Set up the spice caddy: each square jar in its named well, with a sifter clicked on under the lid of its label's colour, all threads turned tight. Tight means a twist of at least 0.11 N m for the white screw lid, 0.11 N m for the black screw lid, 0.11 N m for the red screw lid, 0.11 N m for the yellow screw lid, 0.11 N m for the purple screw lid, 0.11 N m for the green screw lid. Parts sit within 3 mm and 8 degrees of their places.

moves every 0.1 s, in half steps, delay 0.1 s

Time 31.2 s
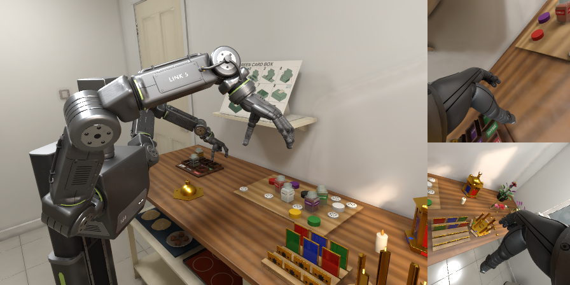C517 R529548406500600500597500476081t513490603i518589604m503590605r489590602l476588586e438527386 L506627603499600500410499456070t513502605i520420606m506419605r492466555l482468550e420548576

L595500394
L595500394
L595498394
L596498395e588536502
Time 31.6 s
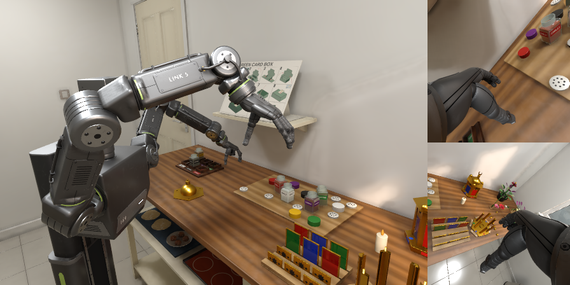C517 R529548406500600500597500476081t513490603i518589604m503590605r489590602l476588586e438527386 L522628585499600500410499457070t513502605i520420606m506419605r492466555l482468550e435547575

L596498395e593538497
L596496395500500497500e600532483
L595496397e606520466
L595496397e610506445
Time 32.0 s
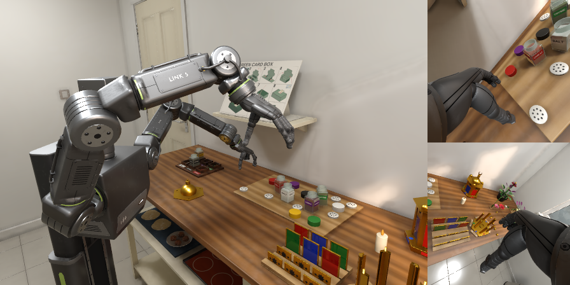C517 R529548406500600500597500476081t513490603i518589604m503590605r489590602l476588586e438527386 L539628568499600500410499457070t513502605i520420606m506419605r492466555l482468550e451553575

L596498395e610494427
L596498392e610492413
L598498391e605498404
L595500391e597514408
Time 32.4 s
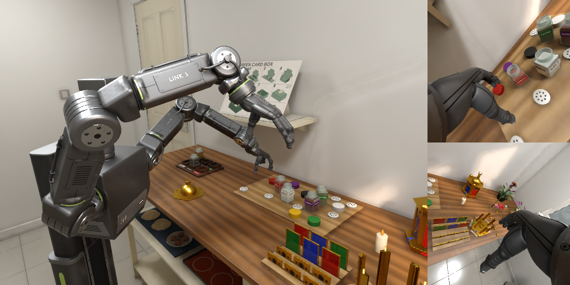C517 R529548406500600500597500476081t513490603i518589604m503590605r489590602l476588586e438526386 L555628551499600501410499456070t513502605i520420606m506419605r492466555l482468550e469553564

L591502398e589530416
L576508414
L558512434e555536445
L538514456e538532464
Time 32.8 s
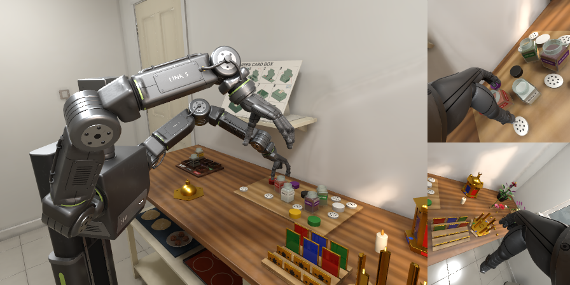C517 R529548406500600500597500476081t513490603i518589604m503590605r489590602l476588586e438526386 L571629535499600500410499457070t513502605i520420606m506419605r492466555l482468550e484556550

L522512474e525528482
L509508489
L502504496
hold
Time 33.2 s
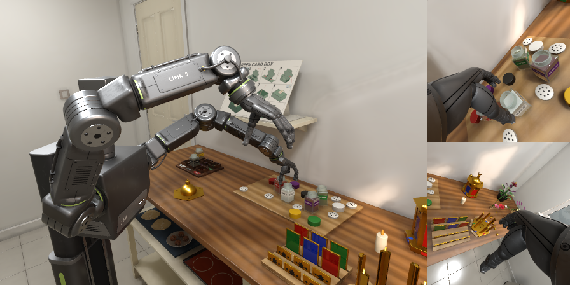C517 R529548406500600500597500476081t513490603i518589604m503590605r489590602l476588586e438526386 L576631529499600500410499457070t513502605i520420606m506419605r492466555l482468550e489560546

hold
hold
L499514499t500496500i500503500m500505500
L497530497t500490500i500509500m500511500
L497530497t499489500i500510500m500512500
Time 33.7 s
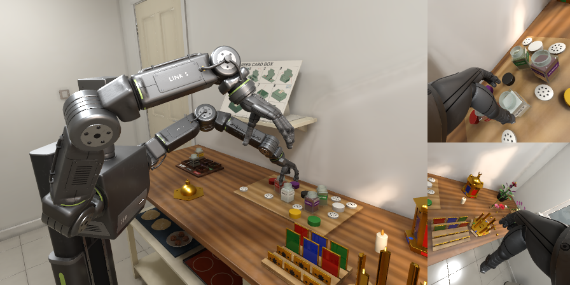C517 R529548406500600500597500476081t513490603i518589604m503590605r489590602l476588586e438526386 L576632529500600500410500457068t513501605i520420606m506420605r492466555l482468550e489561546

Lt499490500i500509500m500512500
Lt500490500i500509500m500512500
Lt500491500i500510500m500508500
Lt500491500m500506500
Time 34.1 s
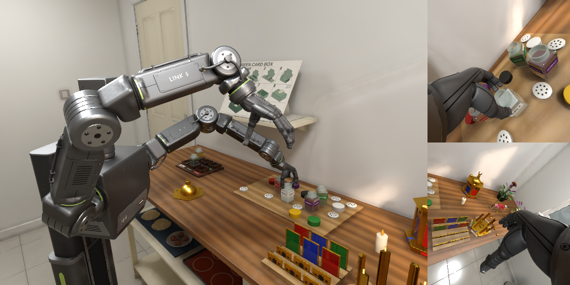C517 R529548406500600500597500476081t513490603i518589604m503590605r489590602l476588586e438526386 L576636529500600500410500457042t512488605i520432606m505436606r492466555l482468550e490562545

L497496500t500504499i500507499m500501499
L497494500t501497499i500502499m500504499
L497492500t501490498i499505499m500506498r500500498l501499498
L492480500t501484497i499506498m500507498
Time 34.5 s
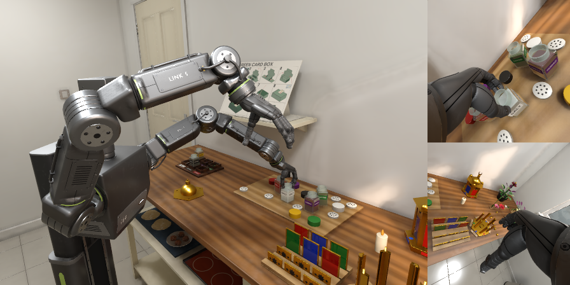C517 R529548406500600500597500476081t513490603i518589604m503590605r489590602l476588586e438526386 L576636529500600500410500457034t512487605i520440605m505440605r492466555l482468550e490562546

L480468502r500500497
L454462510t501486497i500508498m499509497l501500498
L424464519m499510497r500500498
L397470534r500500498l500500498
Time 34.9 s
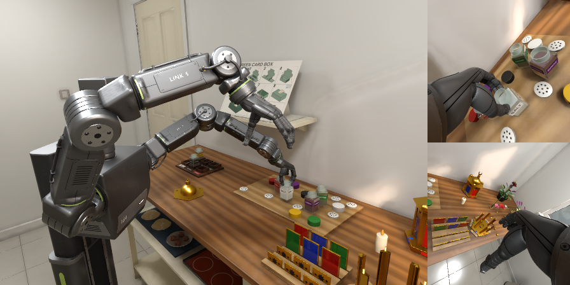C517 R529548406500600500597500476081t513490603i518589604m503590605r489590602l476588586e438526386 L574632529500600500410500457030t513484604i520441605m505441605r492466553l483467548e487559548

L380474545i499507499m500509497r500500498l500500498
L374478559
L375480569t500485497i499506499m500508498r500500498l500500498
L383482580e385538603
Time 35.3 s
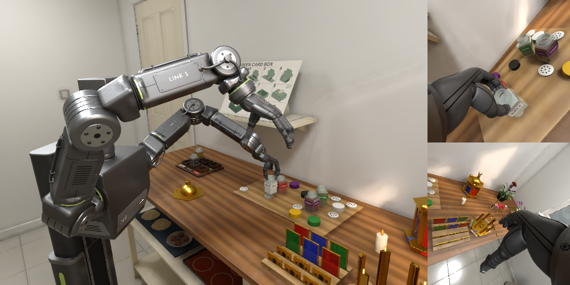C517 R529548406500600500597500476081t513490603i518589604m503590605r489590602l476588586e438526386 L556628536501600500410501457030t513484604i520442605m505442605r492466550l482467545e473555562

L390482587500498503500e380558597
L398482593m500508497r500499498l500499499e379552579
L405482598e380510548
L412482605e385464518
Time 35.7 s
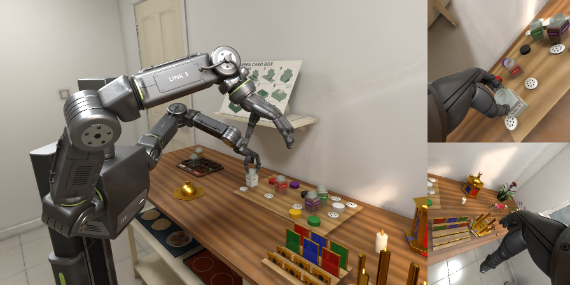C517 R529548406500600500597500476081t513490603i518589604m503590605r489590602l476588586e438526386 L538625551501600500410501456030t513484604i520442605m505442605r492466549l482466544e453563579

L416482615e388440498
L423480622
L427480627r499499499l500499499
L433478630
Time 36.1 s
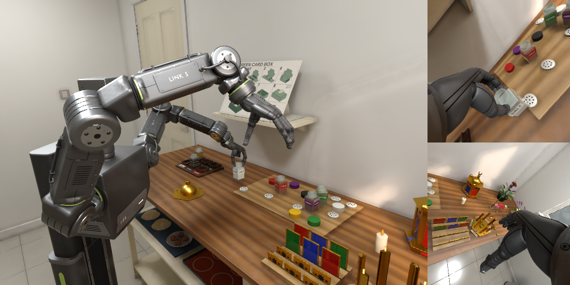C517 R529548405500600500597500476081t513490603i518589604m503590605r489590602l476588586e438526386 L525622568500600500410500456030t513484604i520442605m506442605r492465548l482466543e434556581

L436478630500498500500
L437478628
L438476627
L438478627503498500500
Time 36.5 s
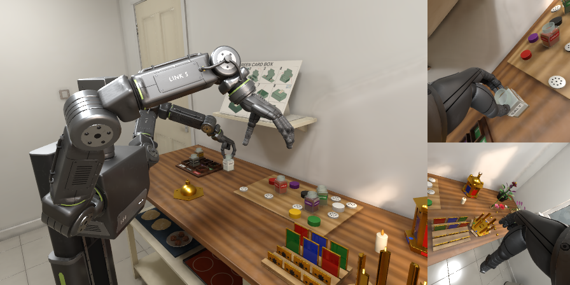C517 R529548406500600500597500476081t513490603i518589604m503590605r489590602l476588586e438526386 L514619590500600499410500456030t513484604i520442605m506442605r491465547l482465542e421553579

L438478627
L434478625501498501500
L433478624
L430478621
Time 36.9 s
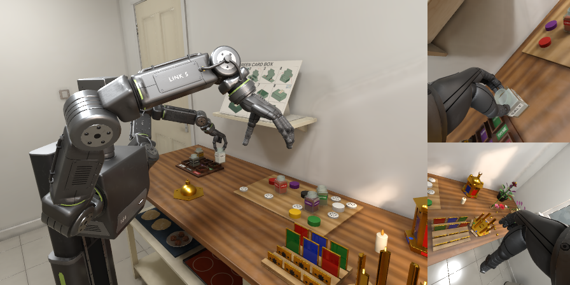C517 R529548406500600500597500476081t513490603i518589604m503590605r489590602l476588586e438527386 L504616612500600500411500455030t513484604i520442605m506442605r491465547l482465542e412557580

L425478618
L419480612
L412480608503498500500
L404486602
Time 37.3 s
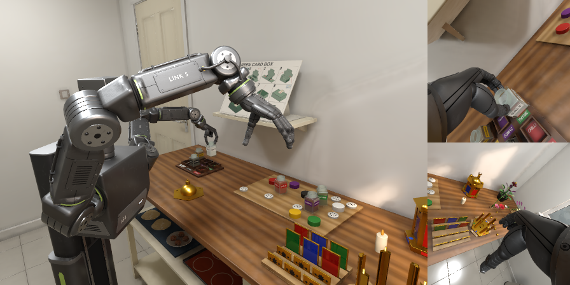C517 R529548406500600500597500476081t513490603i518589604m503590605r489590602l476588586e438527386 L492613632500600499411500455030t513484604i520442605m506442605r491465547l482465542e408564582

L395490596
L389494586
L385498576
L392506561
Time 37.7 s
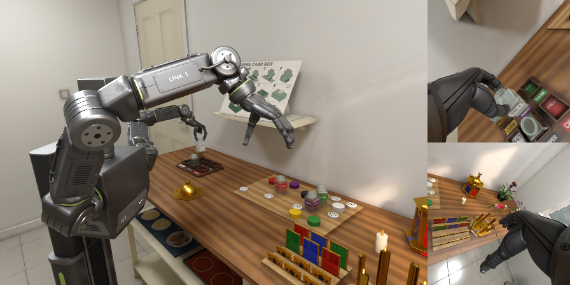C517 R529548406500600500597500476081t513490603i518589604m503590605r489590602l476588586e438527386 L475612648500600500411500454030t513484604i520442605m506442605r491465547l482465542e405571583

L407518544
L431542529
L450564517e486528500
L467574509500498500500e489532503
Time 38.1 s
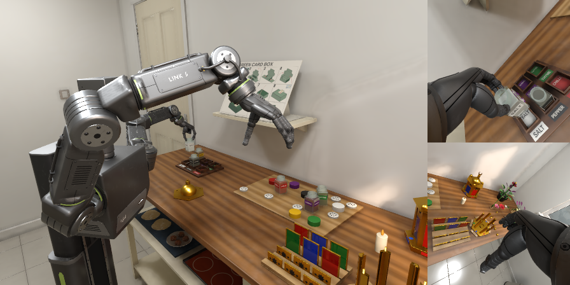C517 R529548406500600500597500476081t513490603i518589604m503590605r489590602l476588586e438527386 L459615657500600500411500454030t513484604i520442605m506442605r491465547l482465542e402576584

L479570504
L487552501
L493534498
L496516498
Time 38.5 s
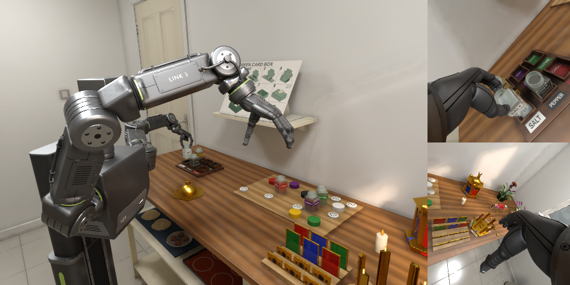C517 R529548406500600500597500476081t513490603i518589604m503590605r489590602l476588586e438527386 L455627658500600500412500453030t513484604i520442605m506442605r491465547l482465542e400581584

hold
L499500499
hold
hold
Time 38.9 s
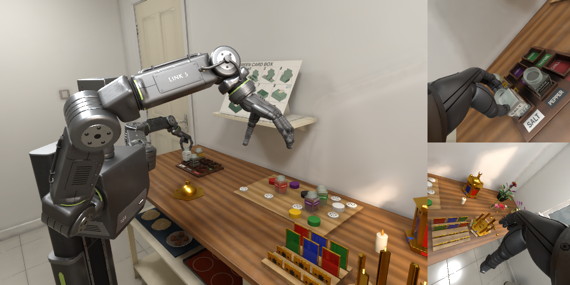C517 R529548406500600500597500476081t513490603i518589604m503590605r489590602l476588586e438527386 L455629659500600500412500453030t513484604i520442605m506442605r491465547l482465542e400583584

hold
L499498499
L500498500500498500500
L501502501500496500500
L500504500
L500506500
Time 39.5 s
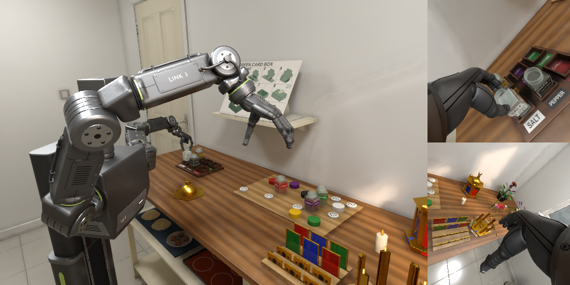C517 R529548406500600500597500476081t513490603i518589604m503590605r489590602l476588586e438527386 L455630659500600500412500452030t513484604i520442605m506442605r491465547l482465542e400583584

L499506499
L499508499
L497508497
L497510497
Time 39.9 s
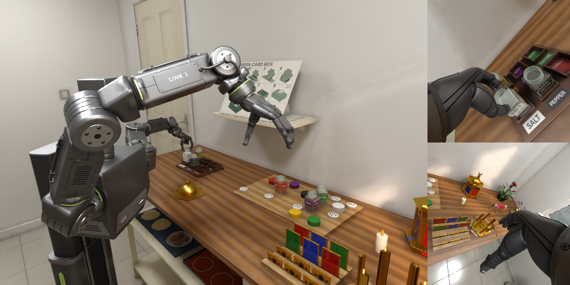C517 R529548406500600500597500476081t513490603i518589604m503590605r489590602l476588586e438527386 L455631659500600500413500451030t513484604i520442605m506442605r491465547l482465542e400583584

L497510497
L497510497
L496510496m499509496r500499500
L496510496
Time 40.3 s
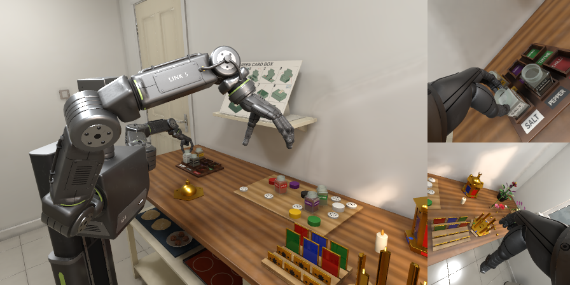C517 R529548406500600500597500476081t513490603i518589604m503590605r489590602l476588586e438527386 L455634659500600500413500452030t513484604i520442605m506442605r491465547l482465542e400584584

L497510497
L497508497
hold
hold
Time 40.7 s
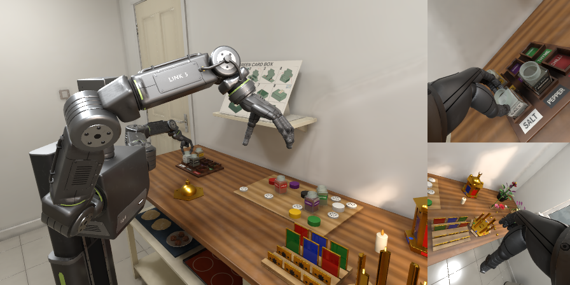C517 R529548406500600500597500476081t513490603i518589604m503590605r489590602l476588586e438527386 L455635659500600500413500451030t513485604i520442605m505443605r491464547l482465542e400585584

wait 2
L499498499t500492499i500503499m500504499
Lt500499500i500500501m500500501
Lt500501500i500499500m500499500
L499494499t500501500i500498500m500498500
L501480499t500502500i500497500m500498500
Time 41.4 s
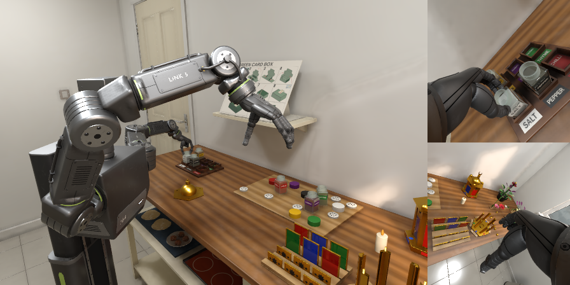C517 R529548406500600500597500476081t513490603i518589604m503590605r489590602l476588586e438527386 L455635659500600500413500452033t512487605i520441605m505441605r491464547l482465542e400585584

L509464497t500502500i500497500m500497500
L531456492500502500500t500508500i500490500m500490500r500501503l500501503
L557458487500504500500t500513500i500485500m500485500
L590470478500508500500t500514500i500483500m500483500r500502506l501502505
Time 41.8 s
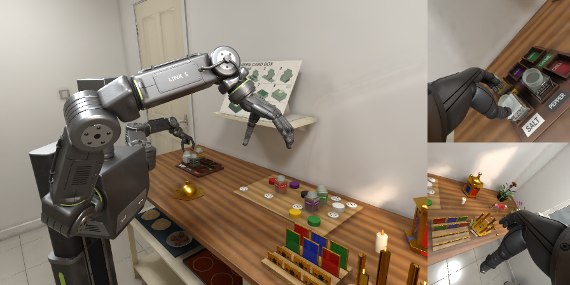C517 R529548406500600500597500476081t513490603i518589604m503590605r489590602l476588586e438527386 L458630658500600500412500452045t512492605i520434606m505434605r491465548l481465544e401583584

L613482471500508500500t500508500m500488500r500500503l500501502e558484514
L627492460500510500500r500500503l501502503e563482512
L629496450501510499500r500500502l501501502
L628498440501510499500
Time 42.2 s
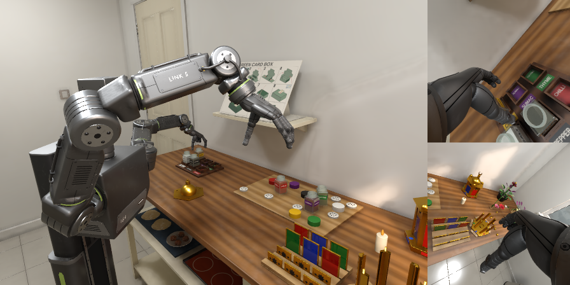C517 R529548406500600500597500476081t513490603i518589604m503590605r489590602l476588586e438527386 L477627654499600500410499456070t512503605i520420606m505420605r491465553l482468548e409580586

L622498431501510499500r500500502l500500501
L617500423500510500500
L613500415499510499500r500500501
L606498408499510499500r500501501l500499501
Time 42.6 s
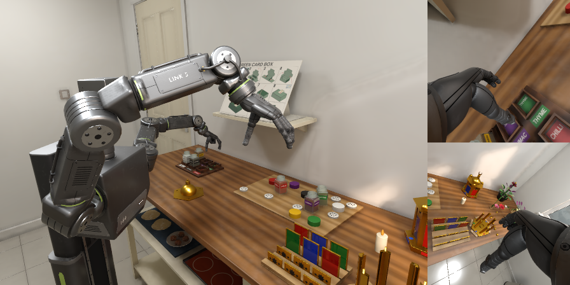C517 R529548406500600500597500476081t513490603i518589604m503590605r489590602l476588586e438527386 L498627643499600500408499462070t512503605i520420606m505420605r491466555l482468549e418578587

L600498402500510497500
L595498397500510497500
L591498392501510499500
L588498389500510500500
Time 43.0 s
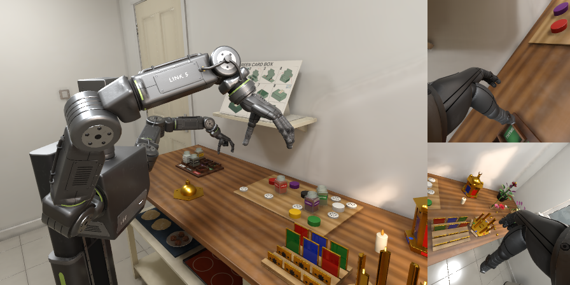C517 R529548406500600500597500476081t513490603i518589604m503590605r489590602l476588586e438527386 L515628627500600500406500467070t512503605i520420606m505420605r492466556l482467550e425577588

L585498386499510499500
L582500383499510499500
L578500382499510499500
L577498380499510499500
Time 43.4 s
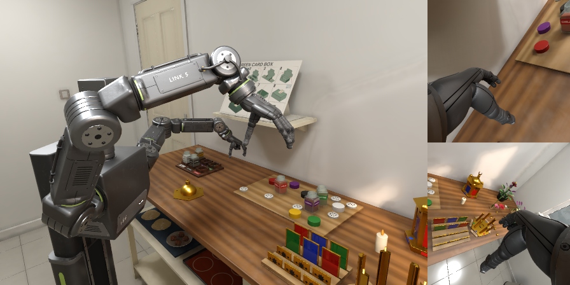C517 R529548406500600500597500476081t513490603i518589604m503590605r489590602l476588586e438527386 L530628608499600500404499472070t512503605i520420606m505420605r492466556l482467550e433578588

L574498380500510500500
L574498380500510500500
L574498380501510499500
L576498379500508497500
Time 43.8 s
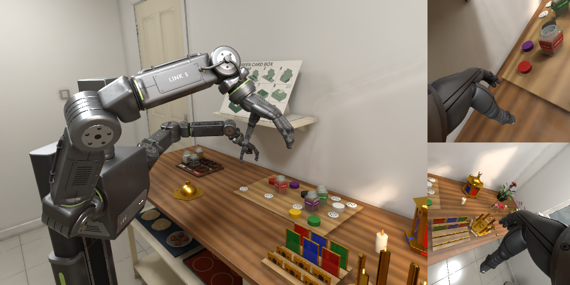C517 R529548406500600500597500476081t513490603i518589604m503590605r489590602l476588586e438527386 L543628589499600500403499478070t512503605i520420606m505420605r492466556l482467550e444584587

L577498380500508497500
L578498382499510499500e599554456
L581498385499510499500
L582498389500510500500
